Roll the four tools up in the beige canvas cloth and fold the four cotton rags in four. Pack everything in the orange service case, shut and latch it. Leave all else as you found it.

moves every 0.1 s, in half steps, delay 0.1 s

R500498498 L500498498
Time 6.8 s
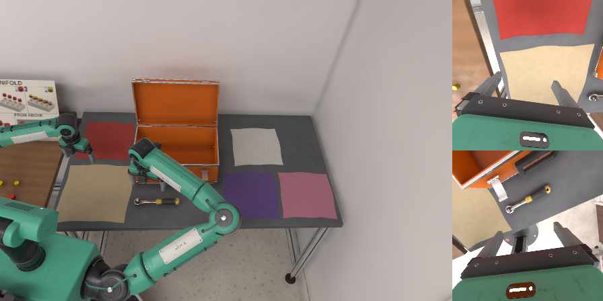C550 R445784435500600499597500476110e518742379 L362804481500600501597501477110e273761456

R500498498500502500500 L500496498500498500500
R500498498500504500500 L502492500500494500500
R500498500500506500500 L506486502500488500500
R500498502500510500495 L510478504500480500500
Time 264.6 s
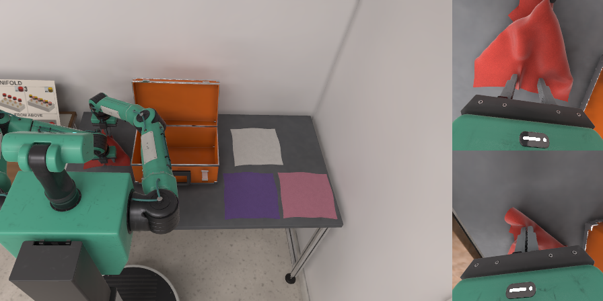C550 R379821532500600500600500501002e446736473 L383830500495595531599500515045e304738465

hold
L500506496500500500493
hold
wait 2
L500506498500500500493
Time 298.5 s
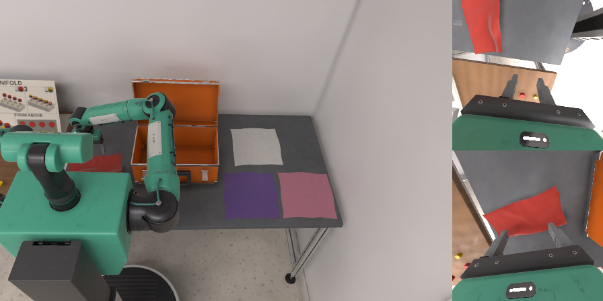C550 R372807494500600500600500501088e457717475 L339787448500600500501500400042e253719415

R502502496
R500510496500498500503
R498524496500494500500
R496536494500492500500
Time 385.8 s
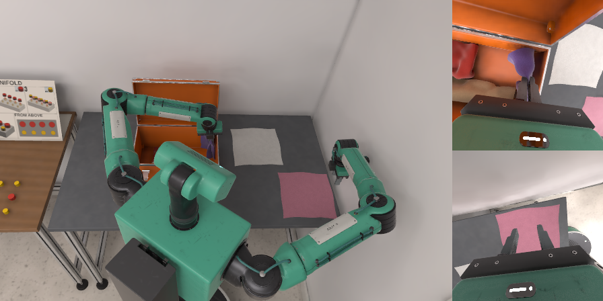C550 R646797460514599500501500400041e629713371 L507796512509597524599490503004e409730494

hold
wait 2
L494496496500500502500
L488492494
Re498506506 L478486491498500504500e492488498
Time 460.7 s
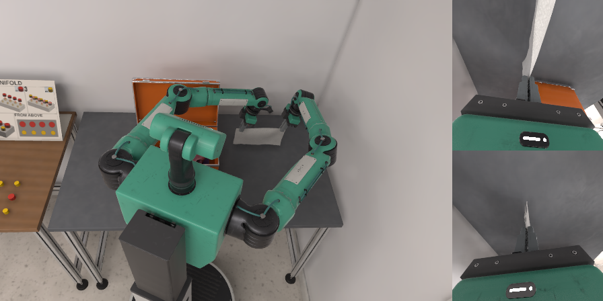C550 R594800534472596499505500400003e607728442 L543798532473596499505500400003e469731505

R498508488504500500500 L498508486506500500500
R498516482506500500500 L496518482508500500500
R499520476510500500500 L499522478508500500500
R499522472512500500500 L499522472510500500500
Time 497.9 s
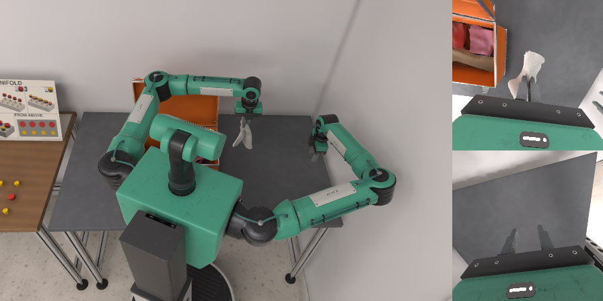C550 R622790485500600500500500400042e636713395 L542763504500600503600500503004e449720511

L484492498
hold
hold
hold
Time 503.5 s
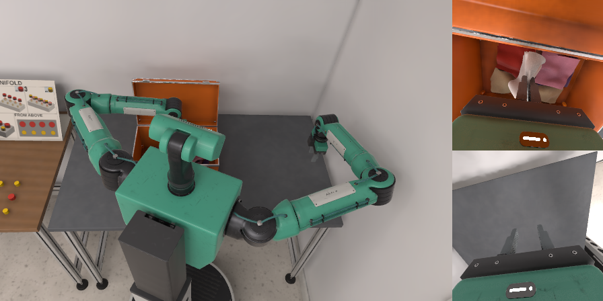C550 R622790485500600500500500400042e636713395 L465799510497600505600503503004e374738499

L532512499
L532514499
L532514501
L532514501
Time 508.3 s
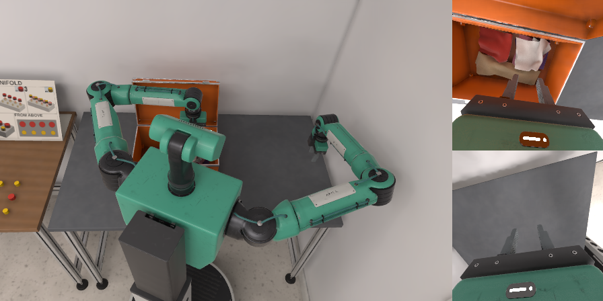C550 R622790485500600500500500400042e636713395 L486782505500600500600500503040e393734508

hold
hold
hold
L500498496
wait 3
L498504500
L498510500500500498497
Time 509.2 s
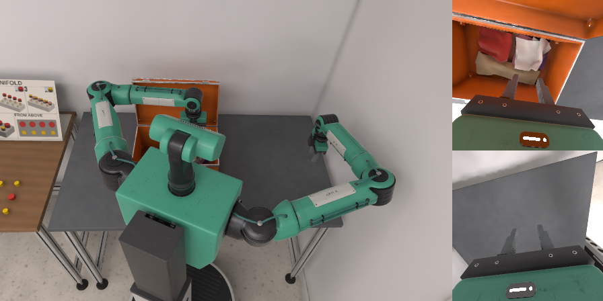C550 R622790485500600500500500400042e636713395 L486782505500600500600500503040e393734508

L498520500500500494500
L498526500502500492493
L498536500502500490500
L498540500502500490494
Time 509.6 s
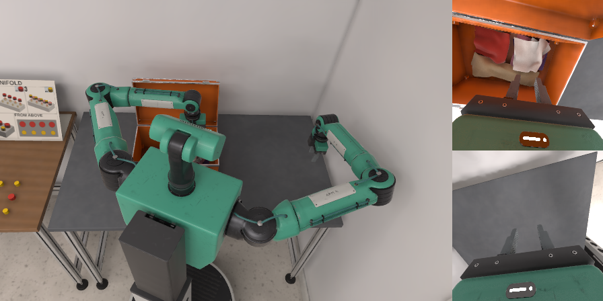C550 R622790485500600500500500400042e636713395 L486787505504600501600496503031e391737507

L498544500502500490500e480522490
L498544500502500488494e480522488
L498544500502500488500e478524487
L498544500502500488497e484522490
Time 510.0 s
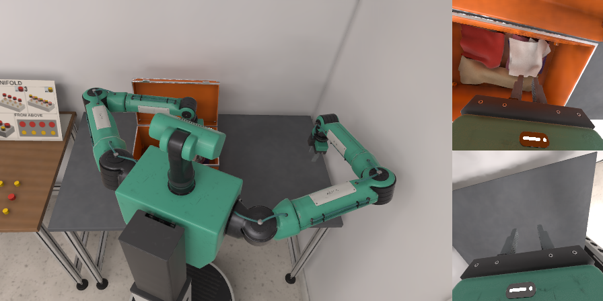C550 R622790485500600500500500400042e636712395 L486796506512599502599488503019e386741505

L498536502502500490500
L500530500502500492500
L500520500500500494500
L498512500500500496500
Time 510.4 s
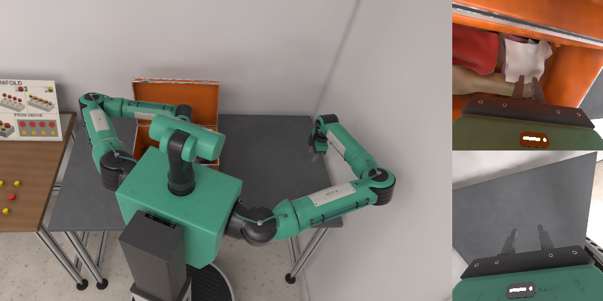C550 R622790485500600500500500400042e636713395 L486805506519598503598481503016e382746503

hold
L498500496500500500497
hold
hold
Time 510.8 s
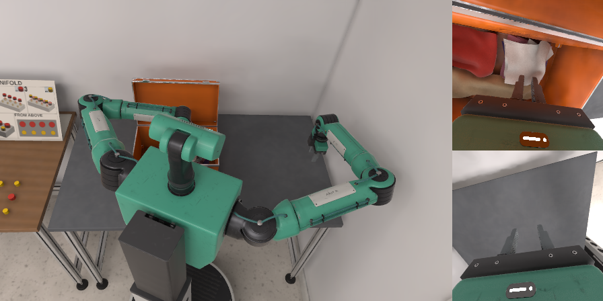C550 R622790485500600500500500400042e636713395 L486807506521598503598479503013e381747502

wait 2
L498502498
L498506498500500498500
L496514498500500496500
L494520496500500494500
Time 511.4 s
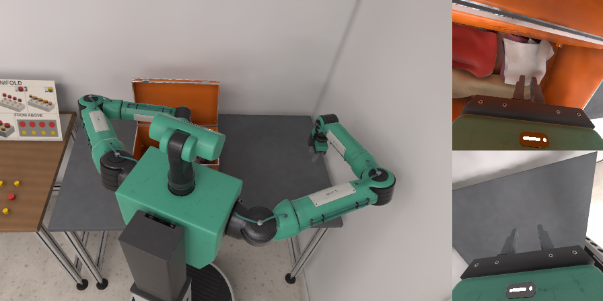C550 R622790485500600500500500400042e636713395 L486808506521598503598479503013e381747502

L494524496500500494500
L494526496500500492503
L494528494500498492500
L494526494502498492500
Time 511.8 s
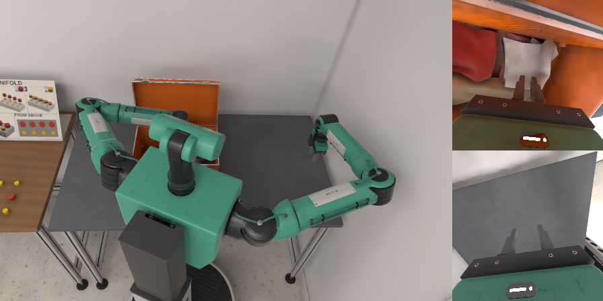C550 R622790485500600500500500400042e636713395 L485813506526597503597474503013e378750500

L498522496502500494495
L502518496500500494494
L510512496
L514506498500500496500
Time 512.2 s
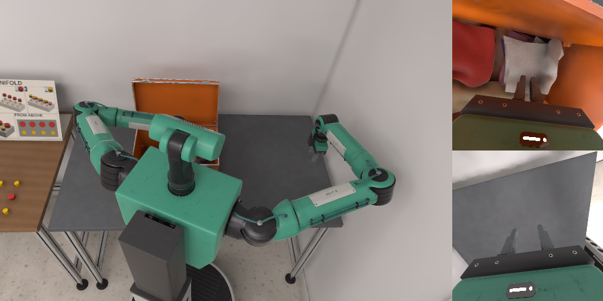C550 R622790485500600500500500400042e636713395 L485819505531595504595469503010e376753498

L518504498
L518502498500500498500
L520500498500500498500
L520500498500500498500
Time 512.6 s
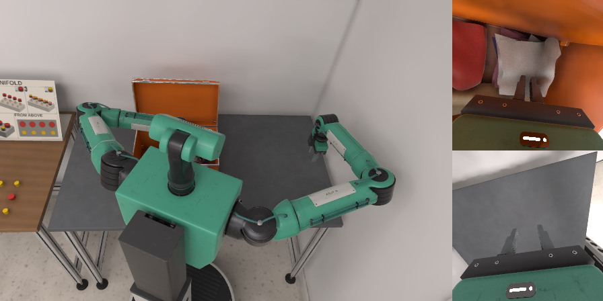C550 R622790485500600500500500400042e636713395 L489820505532595504594467503010e379755499

L520500498500500498500
L520500498
L518500498500500498500
L518502498e518500508
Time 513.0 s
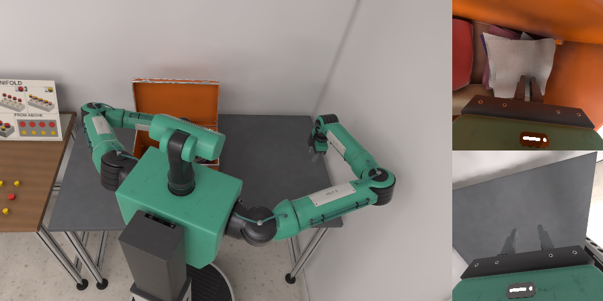C550 R622790485500600500500500400042e636713395 L494820505534594503594466503010e383756500

L518502498500500498500
L518500498
L518500498502500498500
L518496498
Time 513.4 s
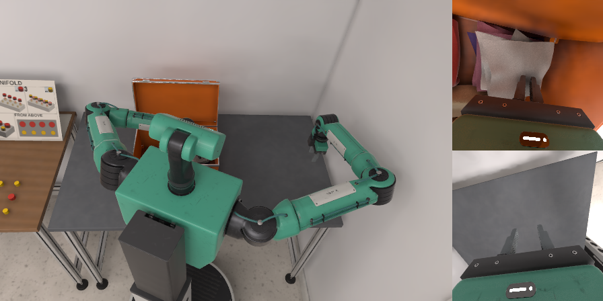C550 R622790485500600500500500400042e636712395 L498821505535594503594465503010e386757502

L514488496500500498500
L510480498
L504472498500500500500
L502468496500500502500
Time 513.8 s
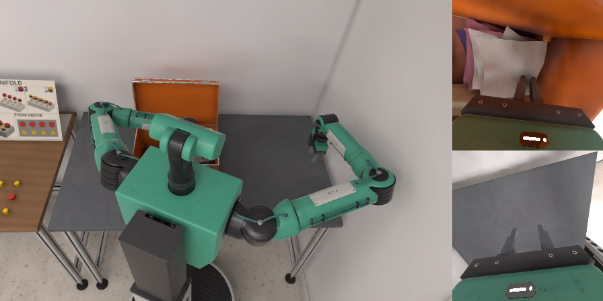C550 R622790485500600500500500400042e636712395 L501819505536593504593464503010e389757503

L500464496
L498460496500500504504
L488456496500500506500
L482452496498502508506e500468508
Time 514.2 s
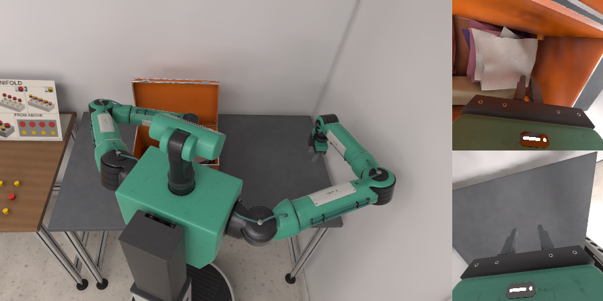C550 R622790485500600500500500400042e636712395 L502811504534594504594466503013e390754504

L474448495498502512500
L468446493498500514505
L466444493498500514500
L466444493498500514504
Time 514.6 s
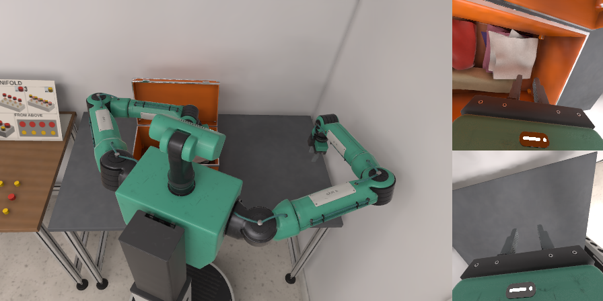C550 R622790485500600500500500400042e636713395 L497800503526597502596474503024e389746505

L470450495498500514500
L476460495498502512500
L482470496498502508500
L488482498498500504500
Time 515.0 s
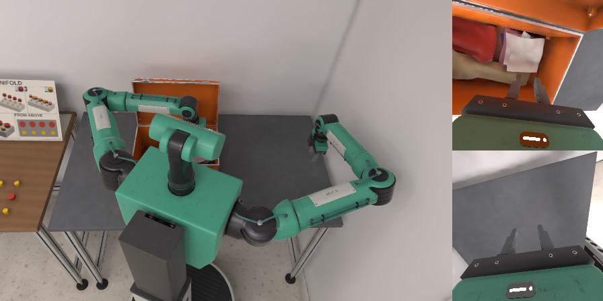C550 R622790485500600500500500400042e636713395 L490790502516599501599484503028e388740506

L494492498500500502500
L498496498500500502503
hold
hold
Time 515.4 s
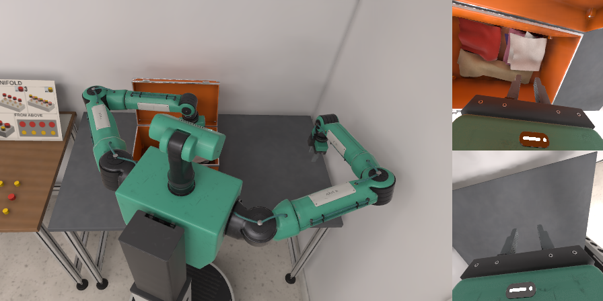C550 R622790485500600500500500400042e636713395 L489787502514599500599486503031e388739506

L498500498
hold
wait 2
L496494496500500500504
L492490494500500502519
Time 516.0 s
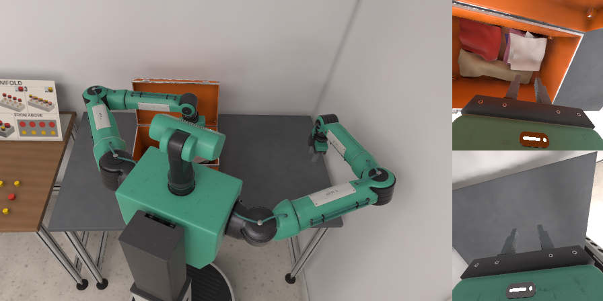C550 R622790485500600500500500400042e636713395 L489787502514599500599486503031e388739506

L486482492498500506500
L480472490498500508520e504476502
Re498498508 L476464485496500510500
L474462483496500512515
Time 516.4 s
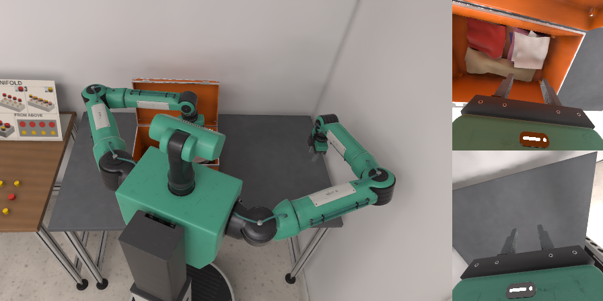C550 R622790485500600500500500400042e636713395 L486784501510599499599490503070e388736506

L474464483496500512500
L478472485496500510505
L486480492
L490486494498500504500
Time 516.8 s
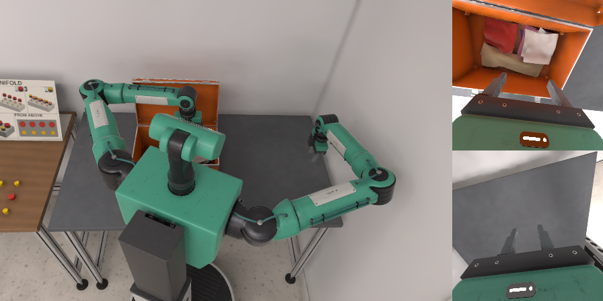C550 R622790485500600500500500400042e636712395 L481776498502600495600498503090e387731506

hold
hold
hold
B498500504
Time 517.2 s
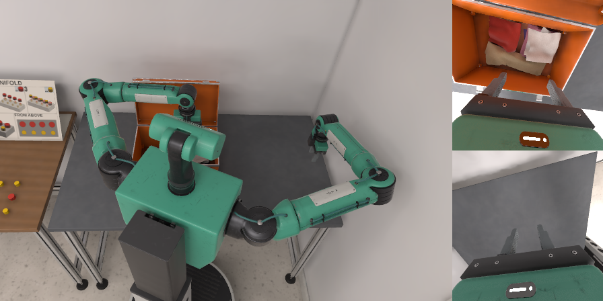C550 R622790485500600500500500400042e636712395 L480775497500600495600500503090e387730506

B492501515
B483501531
B474501546
B468500557
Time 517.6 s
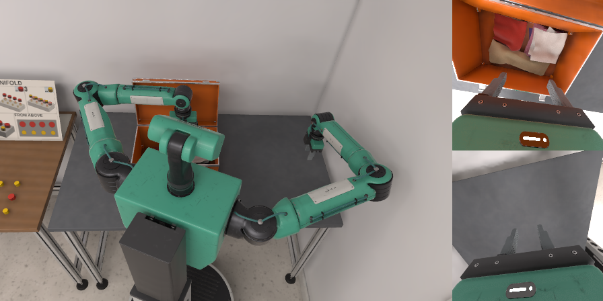C550 R615791489500600500505500400042e633712399 L473775494500600494600501508090e379730498

B464500564
B463500567
B464500566
B467500560
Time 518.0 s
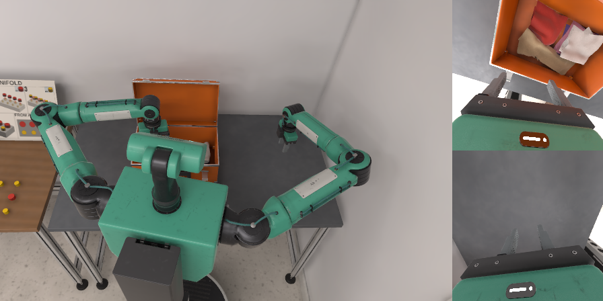C550 R585789498500600500524500403042e620712414 L444775476501600495596500527090e352730463

B472501551
B480501537
B488500522
hold
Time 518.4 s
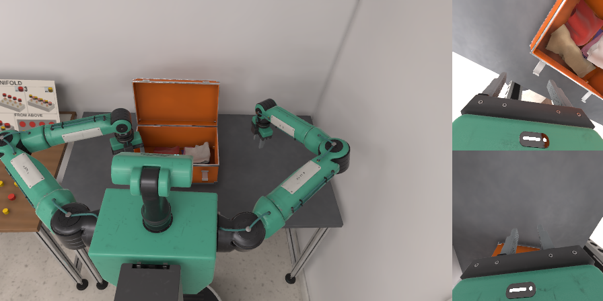C550 R559789501500600500539500408042e607712425 L424775458502600495591500542090e335730431

hold
hold
hold
hold
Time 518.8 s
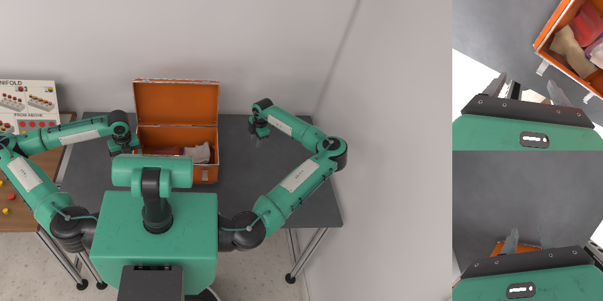C550 R558790503500600500540500408042e606712426 L423775457502600495590500543090e334730428

hold
hold
hold
hold
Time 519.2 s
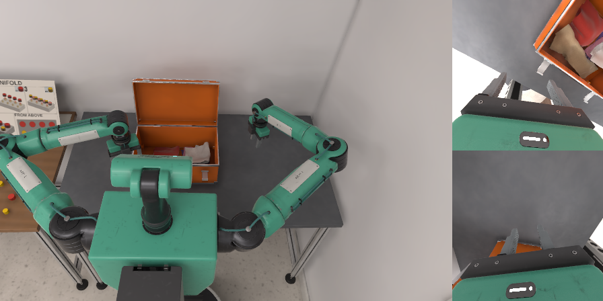C550 R557790502500600500540500408042e607712425 L423775457502600495590500543090e334730428

hold
R498494496 L498496496
R500486496e496490504 L498486496e502490502
R500472498e496476506 L500472498e502476502
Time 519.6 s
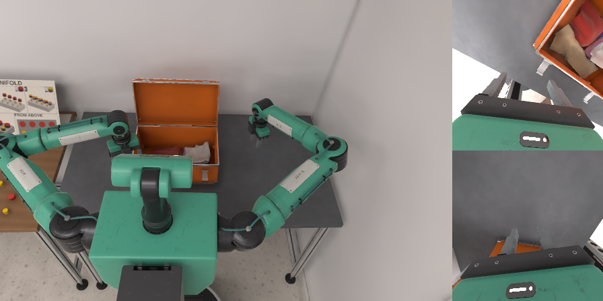C550 R557790502500600500540500408042e607712425 L423775457502600495590500543090e334730428

R500458498e496464506 L500460498e502462502
R500448498e496458504 L500450498e502456502
R498452498e496462504 L500452498e502462502
R498458498e496466506 L500460498e502466502
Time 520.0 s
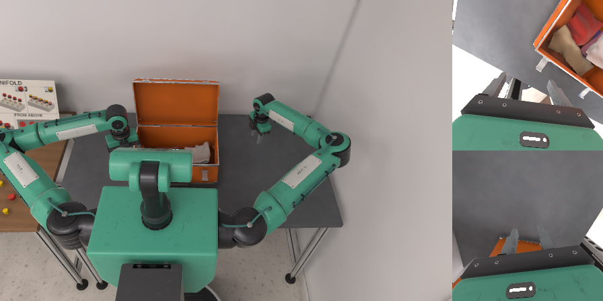C550 R558781502500600500540500408042e607705425 L423766457502600495590500543090e334722428

R500462498e496464506 L498462498e502464502
R500462498e496462506 L498462498e502462502
R498458498e496460506 L500458498e502460502
R498454498e496458506 L500456496e502458502
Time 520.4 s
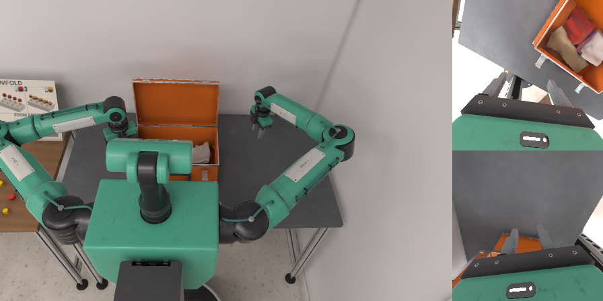C550 R558773502500600500540500408042e607696425 L423758457502600495590500543090e334713428

R500454496e496458506 L498456496e502458502
R500464496e496460506 L498464498e502462502
R500476498e494468508 L500474498e502470502
R498488498
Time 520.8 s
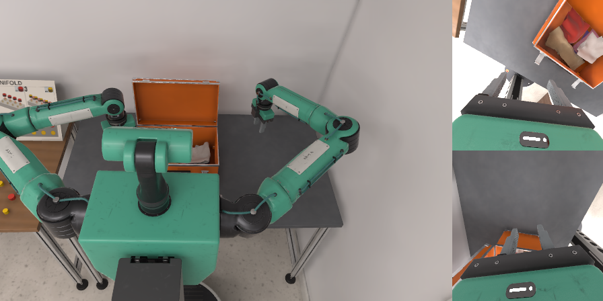C550 R558763502500600500540500408042e607687425 L423749457502600495590500543090e334704428

hold
hold
R500496498
hold
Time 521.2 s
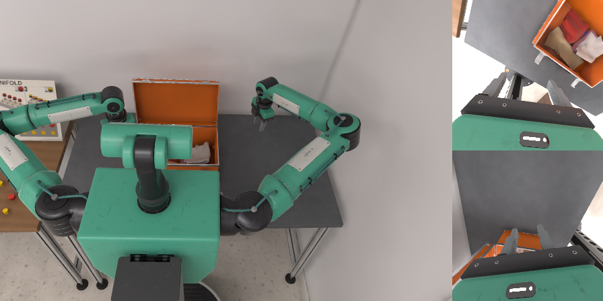C550 R557762502500600500540500408042e607685425 L423748457502600495590500543090e334702428

R498496498
R494492500502502500500 L500502496502502500500
R486486502502504500504 L502510496504502500494
R474476507502506500500 L502520492506504502500
R462468511504510502509 L504526490510506504487
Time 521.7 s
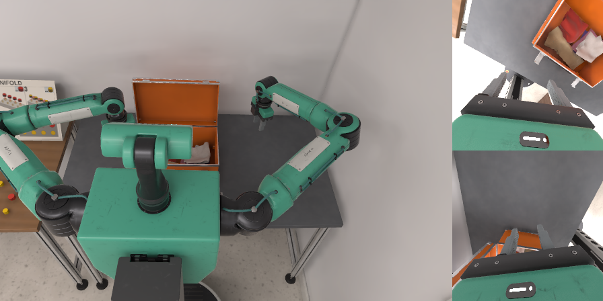C550 R556761503500600501539501408042e606684426 L423749456502600496591500542089e334703428

R450458517508514502500 L508536488514508504500
R444452519508516502504 L510546486518510504491
R442450519508516502500 L512552482520512504500
R444452519508516500505 L512552482520512506492
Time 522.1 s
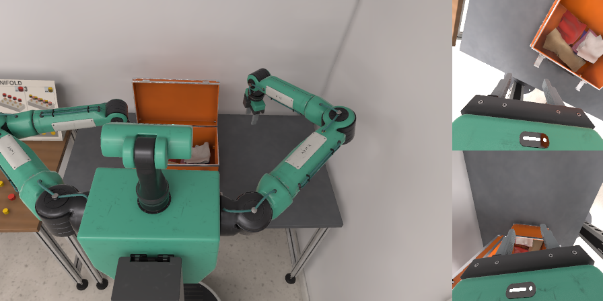C550 R546753507499600505529505405055e601680429 L425757455499600506593499536067e335706429

R444452519508516500500 L514552482518512506500
R444452519506516502505e459472525 L514550484518512504490
R444452519506516502500e457472525 L512552484520512504500
R444452519508516502504e457474523 L510552484520512506492
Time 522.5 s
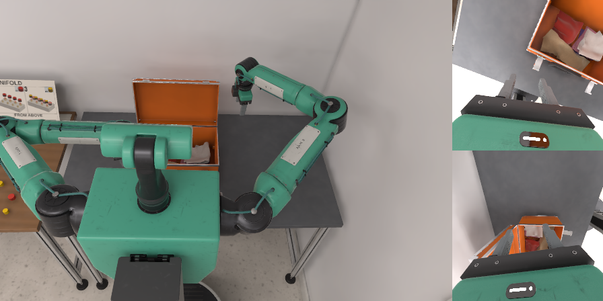C550 R534743511499599511517511402065e594675434 L428769451496598521596499527049e338712432

R442456519508514502500 L512550484520512506500e522528515
R443462523508512502500 L512546486520510504493e522528513
R441470527506508502500 L512544488522508505500
R437482531504506500500 L510540492522508505492
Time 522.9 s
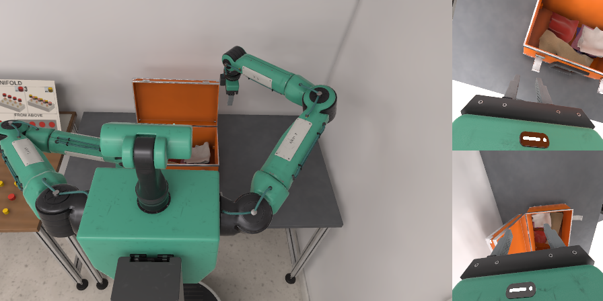C550 R521733517499599516506516402069e585669439 L431780449494593536598499519034e342719434

R435490535504504500500 L508536494524508503500
R435494535504500500503 L506534494524508503493
R435498535504500500500 L508534494524506503500
R437498537504500500500 L510532496524506503493e520532504
